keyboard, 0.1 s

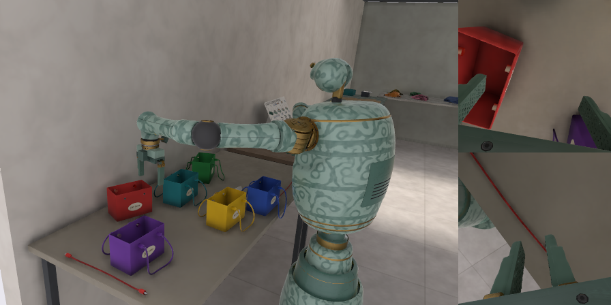R 343 526 1654, -13 99 -11, -65 -1 76, 26. L -267 518 1217, 0 100 0, 75 0 -66, 110. Base. Camera 688, 2 31 95, 100 -6 0

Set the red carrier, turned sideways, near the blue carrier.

B -2 19 -1.8
